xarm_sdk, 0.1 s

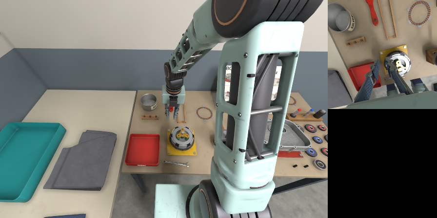R 437 106 165, 1 1 -100, 0 -100 -1, 23. Base. Camera -4 136 753, 63 1 -77, 2 -100 0
arm.set_servo_cartesian([437.5, 106.3, 165.0, -179.6, -0.7, 0.1])
arm.set_gripper_position(141)
base.move(0.0, 0.0, 0.0)

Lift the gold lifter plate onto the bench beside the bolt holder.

arm.set_servo_cartesian([403.0, 72.0, 170.7, -179.8, -0.2, 0.1])
base.move(-0.1, 0.1, 0.0)
